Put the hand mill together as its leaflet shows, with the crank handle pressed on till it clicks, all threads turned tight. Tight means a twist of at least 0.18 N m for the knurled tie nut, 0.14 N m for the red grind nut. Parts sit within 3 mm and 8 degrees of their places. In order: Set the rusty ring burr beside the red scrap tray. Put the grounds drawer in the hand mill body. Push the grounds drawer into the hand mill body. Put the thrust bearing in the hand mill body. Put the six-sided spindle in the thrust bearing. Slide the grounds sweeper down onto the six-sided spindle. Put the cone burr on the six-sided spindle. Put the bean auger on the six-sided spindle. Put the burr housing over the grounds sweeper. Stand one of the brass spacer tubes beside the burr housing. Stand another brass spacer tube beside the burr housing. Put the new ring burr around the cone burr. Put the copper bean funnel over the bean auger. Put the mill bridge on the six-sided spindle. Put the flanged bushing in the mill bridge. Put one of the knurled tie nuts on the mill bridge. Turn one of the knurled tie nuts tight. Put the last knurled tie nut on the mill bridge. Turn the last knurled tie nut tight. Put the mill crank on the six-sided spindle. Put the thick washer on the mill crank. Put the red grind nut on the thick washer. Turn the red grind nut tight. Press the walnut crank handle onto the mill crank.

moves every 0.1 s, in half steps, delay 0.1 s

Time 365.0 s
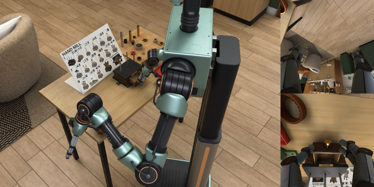C547 R497832592474595518442500418066t500456646i512540646m488539646e582741574 L422747419455589500499500400126t500575645i512426647m488426647e500741381

R477510522
R475500524t500499500
R474498525
R477498525
R477498522
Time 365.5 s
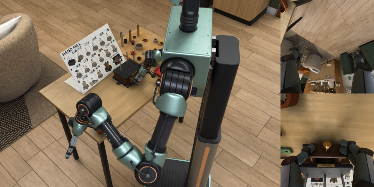C547 R490834598472594520442500418066t500458646i512541646m488541646e577744573 L421747419455589500499500400126t500575645i512426647m488426647e500741381

R483498518
R488498511
R492498509
R493498508
R496498505
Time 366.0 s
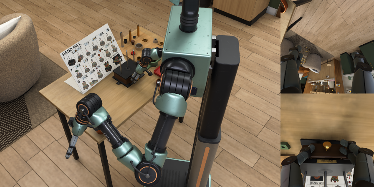C547 R486834602472594520442500418066t500458646i512541646m488541646e573745575 L421747419455589500499500400126t500575645i512426647m488426647e500741381

hold
hold
hold
R508496491
R518490484t500504500i500496500m500496500
R525478483500504500500t500512500i500488500m500488500
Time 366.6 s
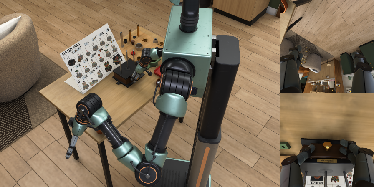C547 R486834601472594520442500418066t500458646i512541646m488541646e573745575 L421747419455589500499500400126t500575645i512426647m488426647e500741381

R527462492500510500500t500512500i500488500m500488500
R531454521499520498500t500511500i500488500m500488500
R535454553496528495500t500507498i500495499m500495499
R538458579494530495500t500520493i500485496m500485496
R537462592495526496500t500504499i500497500m500497500
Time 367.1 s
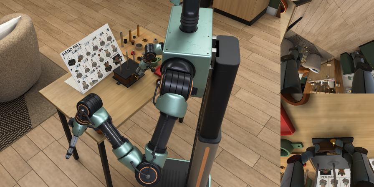C547 R494825605477595522432500427038t500472645i512528646m488527646e579737584 L422747419455589500499500400126t500575645i512426647m488426647e500741381

R539466598496522495500t500512497i500490498m500490498
R538468594496518495500t500491504i500504502m500504502
R536470588496516498500
R532472579497516500500
R524478562499512498500
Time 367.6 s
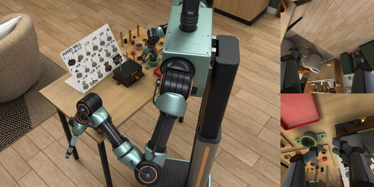C547 R503816630484596522419500442028t500477645i512522646m488522646e576712607 L421747419455589500499500400126t500575645i512426647m488426647e500741381

R517482545499508498500t500499500
R511488524
R505494506500502500500
hold
hold
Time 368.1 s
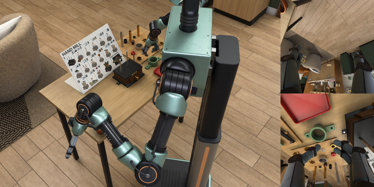C547 R507813640487597522415500448033t500474646i512524646m488524646e571702613 L421747419455589500499500400126t500575645i512426647m488426647e500741381

hold
hold
B499498501
B497492505
B494482511
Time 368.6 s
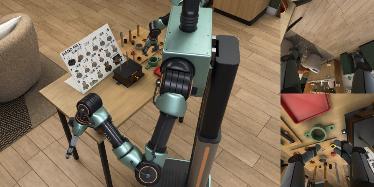C547 R507813640487597522415500448033t500474646i512524646m488524646e571702613 L422747419455589500500500400126t500575645i512426647m488426647e500741381

B490472517
B487463522
B484457527
B482450531
B481444534
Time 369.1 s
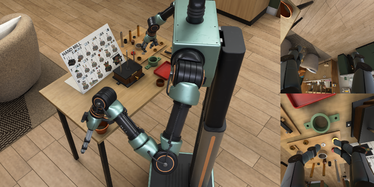C547 R504813653485597521419500441033t500474646i512524646m488524646e570702629 L437747426455589496507500400126t500575645i512426647m488426647e515741392

B480438538
B479435540
B478435540
B477433541
R503498500 B478434541
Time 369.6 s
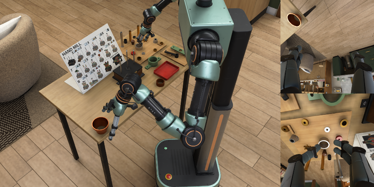C547 R495813676482597518428500430033t500474646i512524646m488524646e565702660 L461747441456589490522500402126t500575645i512426647m488426647e543741418

B480439538
B481443535
B482447532
B484453529
B486462524
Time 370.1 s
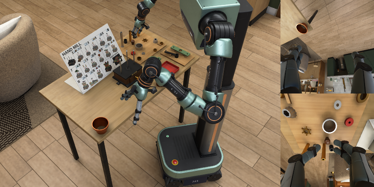C547 R485813696480597516438500421033t500474646i512524646m488524646e555702691 L482747459458589484534500406126t500575645i512426647m488426647e567741448

B489471519
B492479513
B496489507
hold
hold
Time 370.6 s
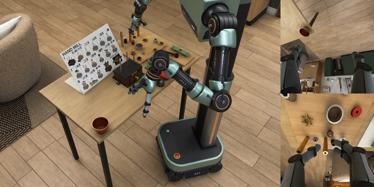C547 R480813704479597514442500418033t500474646i512524646m488524646e550702704 L490746467459589482539499408126t500575645i512426647m488426647e577740462

hold
hold
hold
hold
R503508500e500510500 L503508500e500510500
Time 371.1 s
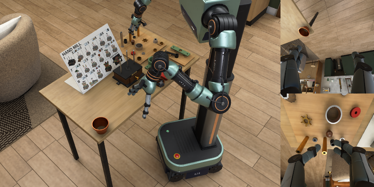C547 R480813703479597515442500418033t500474646i512524646m488524646e550702704 L490747466459589482539500408126t500575645i512426647m488426647e577741462

R500522497e500526500 L502526496e500526500
R500536497e502542499 L502540496e498540501
R502542499e502548499 L503542498e500544500
R502538499e497536502 L502538499e499540498
R503526500e497524502 L503526500e499530498
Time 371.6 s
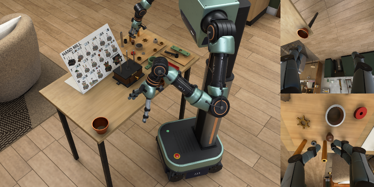C547 R480822703479597515442500418033t500474646i512524646m488524646e550710704 L490755466459589482539500408126t500575645i512426647m488426647e577748463

hold
hold
hold
hold
R502498499
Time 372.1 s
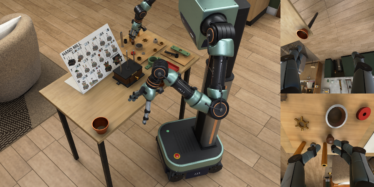C547 R480824703479597515442500418033t500474646i512524646m488524646e550713704 L490758466459589482539500408126t500575645i512426647m488426647e577752462

R499496498500504500500
R493490500499512498500
R486482501496522495500
R482478503496530495500
R482476503495536496500
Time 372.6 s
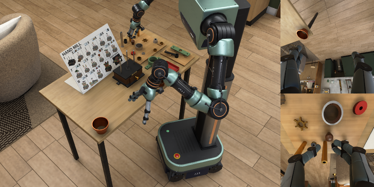C547 R478821704483597515433500426033t500474646i512524646m488524646e549713704 L490758466459589482539500408126t500575645i512426647m488426647e577752463

R483478508495536496500
R484478512496536495500
R488478511496536498500
R490478513496538498500
R492480516496538498500
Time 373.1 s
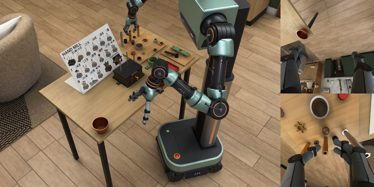C547 R473816706491598516412500452033t500474646i512524646m488524646e545715703 L489758466459589482539500408126t500575645i512426647m488426647e577752462

R492482516496536498500
R494482519496536498500
R499486518497536500500
R500488520496536501500
R501490522496536501500
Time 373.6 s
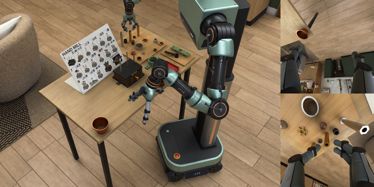C547 R472812711498599514401500485033t500474646i512524646m488524646e543715702 L489758466459589482539500408126t500575645i512426647m488426647e577752462

R504494522496538501500
R507498520496538501500
R507502520496536501500
R509508518496536501500
R512514516496536501500
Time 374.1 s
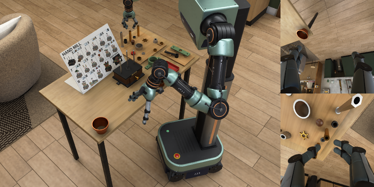C547 R472812717502600509402500519033t500474646i512524646m488524646e541716702 L489758466459589482539500408126t500575645i512426647m488426647e577752462

R513520518496536501500
R515528516496538501500
R515532514495538504500
R518538511495536504500
R520540510495534504500
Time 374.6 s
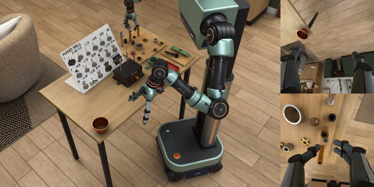C547 R476820721502600503414500551033t500474646i512524646m488524646e542723699 L489758466459589482539500408126t500575645i512426647m488426647e577752462

R518538507498532504500
R514536505498528504500
R510528503500520503500
R506518501498514501500
hold
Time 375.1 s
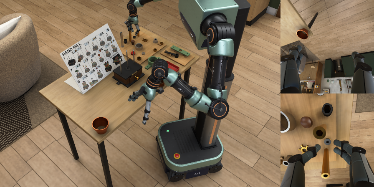C547 R479829723500600500429500571033t500474646i512524646m488524646e542731695 L489758466459589482539500408126t500575645i512426647m488426647e577752462

R503500500
hold
hold
hold
hold
R500496497
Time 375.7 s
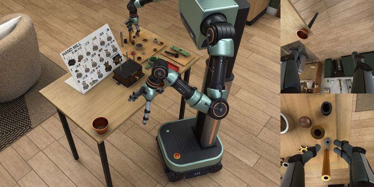C547 R479830723500600500431500572033t500474646i512524646m488524646e542732694 L490758466459589482539500408126t500575645i512426647m488426647e577752462

hold
hold
hold
R503504498500506500500
R503508498500512500500
R503512498501516502500
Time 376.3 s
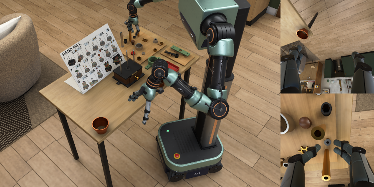C547 R479830723500600500432500573033t500474646i512524646m488524646e542732694 L490758466459589482539500408126t500575645i512426647m488426647e577752462

R502512499501516502500
R503510500500514500500
R503512500500514500500
R502516499500510500500
R502520499501506502500
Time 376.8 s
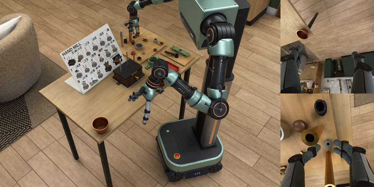C547 R479834722500600500442500582033t500474646i512524646m488524646e540735691 L489758466459589482539500408126t500575645i512426647m488426647e577752462

R502518499
R502514499
hold
hold
R503500500t500504500i500496500m500496500
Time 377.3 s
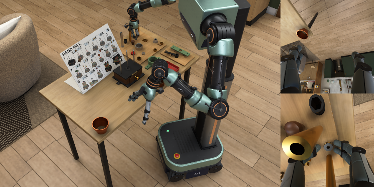C547 R479838722500600500444500583033t500474645i512524646m488524646e538738688 L489758466459589482539500408126t500575645i512426647m488426647e577752462

Rt500505500
Ri500495500m500495500
Rt500505500i500495500m500495500
R502500499500500500500t500505500i500496500m500496500
Rt500505500i500495500m500495500
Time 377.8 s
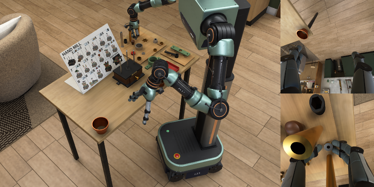C547 R479838722500600500444500583024t500478646i512520646m488519646e538738688 L490758466459589482539500408126t500575645i512426647m488426647e577752462

Rt500505500i500495500m500495500
Rt500505500i500495500m500495500
Rt500502500i500499500m500499500
Rt500506498i500497499m500497499
Rt500510496i500494497m500494497
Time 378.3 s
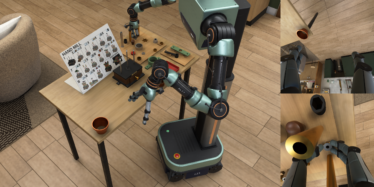C547 R479838722500600500444500583017t500481646i512515647m488515647e538738688 L490758466459589482539500408126t500575645i512426647m488426647e577752463

Rt500512495i500492497m500492497
R501500502i500493497
R501492502t500511496i500493498m500491497
R503486500
R503480500
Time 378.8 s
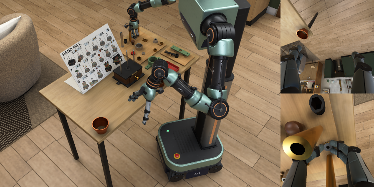C547 R479838722500600500444500583014t500484645i512514646m488515646e538738689 L489758466459589482539500408126t500575645i512426647m488426647e577752462

R502480499
R502478499
R502482499
R502488499
R502494499
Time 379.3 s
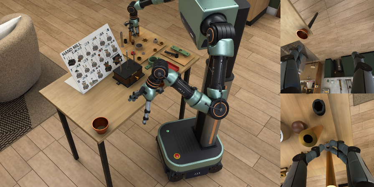C547 R479834722500600500444500583013t500484645i512514646m488515646e541734692 L490758466459589482539500408126t500575645i512426647m488426647e577752462

hold
hold
R498476501500490500500
R493452500500480500500
R486436498500472500500
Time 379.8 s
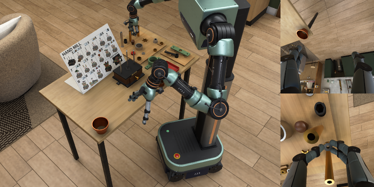C547 R479830723500600500440500580013t500484645i512514646m488515646e541733693 L489758466459589482539500408126t500575645i512426647m488426647e577752462

R478430494500466500500
R470430490500462500500
R467438483500462500500
R465442471500462500500
R468448461500462500500
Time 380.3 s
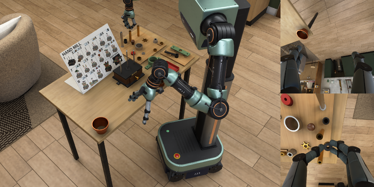C547 R471813720500600501418499557013t500484645i512514646m488515646e541721700 L489758466459589482539500408126t500575645i512426647m488426647e577752462

R470458450500464500500
R471464439498462501500
R474468429498462501500
R479472423500462500500
R485476421500464500500
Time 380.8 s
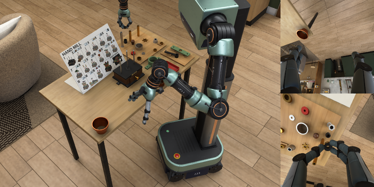C547 R463804705499600500403499525013t500484645i512514646m488515646e538717701 L489758466459589482539500408126t500575645i512426647m488426647e577752462

R490476417500462500500
R497476417500464500500
R500474414498462501500
R507474417498462501500
R512474420500464500500
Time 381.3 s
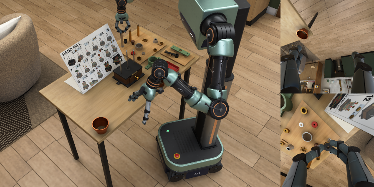C547 R461798682499600500400499490013t500484645i512514646m488515646e538722698 L489758466459589482539500408126t500575645i512426647m488426647e577752462

R518472424500464500500
R523468425498462501500
R529466428500462500500
R533464430500462500500
R534462432499462498500
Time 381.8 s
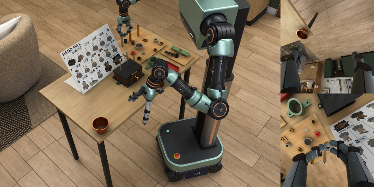C547 R466790662498600500410499457013t500484645i512514646m488515646e538725697 L489758466459589482539500408126t500575645i512426647m488426647e577752462

R538462434499462498500
R539462435498464501500t500509497i500492497
R541462439498464501500
R542462443499466498500
R537464449499470498500
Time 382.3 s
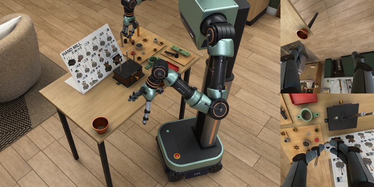C547 R476780645498600499430498429013t500484645i512514646m488515646e539729695 L490758466459589482539500408126t500575645i512426647m488426647e577752462

R531472461500476500500
R524478472500480500500
R514486485
R506494495
hold
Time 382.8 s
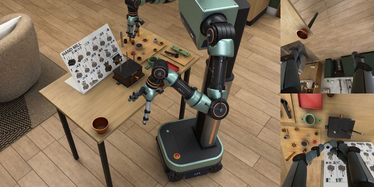C547 R481774637498600499443498418013t500483645i512514646m488514646e539736690 L490758466459589482539500408126t500575645i512426647m488426647e577752462

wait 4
R503500500
hold
hold
hold
B503503498
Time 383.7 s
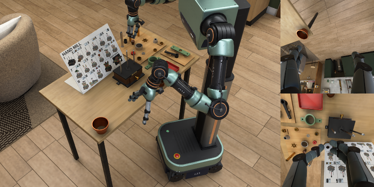C547 R481775637499600499442498418013t500483645i512514646m488514646e539736690 L490758466459589482539500408126t500575645i512426647m488426647e577752462

B509512493
B519524486
B528534479
B535541475
R494498489 B537544473
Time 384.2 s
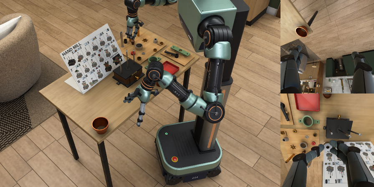C547 R480775632498600498439497421013t500483645i512514646m488514646e538737681 L481757461458589483536499407126t500575645i512426647m488426647e568751452

B537543473
B532538475
B524529481
B514517489
hold
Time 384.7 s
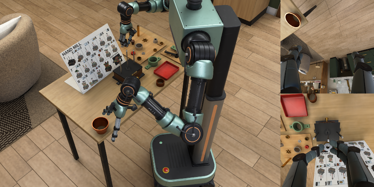C547 R471775616499600499433499426013t500483645i512514646m488514646e535735662 L458758445457589488528500404126t500575645i512426647m488426647e544751431

hold
hold
hold
hold
hold
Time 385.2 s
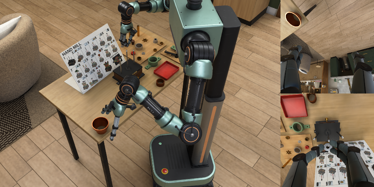C547 R472775616498600499432498427013t500483645i512514646m488514646e535735661 L457757446456589487526499404126t500575645i512426647m488426647e542751429

hold
hold
hold
hold
R502510496500490500500
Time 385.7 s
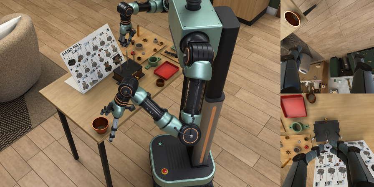C547 R471775615499600499432498427013t500483645i512514646m488514646e535736661 L456758445457589488527500404126t500575645i512426647m488426647e542752429

R500518490500480500500
R501506492500472500500
R502486499500472500500
R502464509500488500500
R501454514500508500500
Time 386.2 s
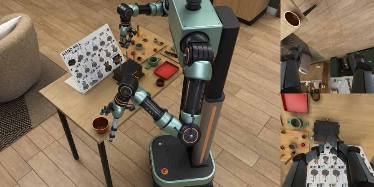C547 R471776614499600499446498416013t500483645i512514646m488514646e535739658 L456758445457589488527500404126t500575645i512426647m488426647e542752429

R502476513500520500500
R502506506500524500500
R501520502500520500500
R503522500500514500500
R504514499500508500500
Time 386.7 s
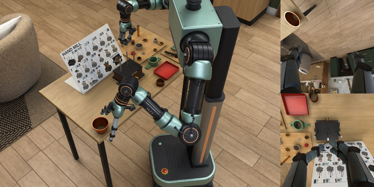C547 R471773617499600499435498424013t500483645i512514646m488514646e534732663 L456758445457589488527500404126t500575645i512426647m488426647e542752429

hold
hold
hold
hold
R500518500
R499536498500500503500
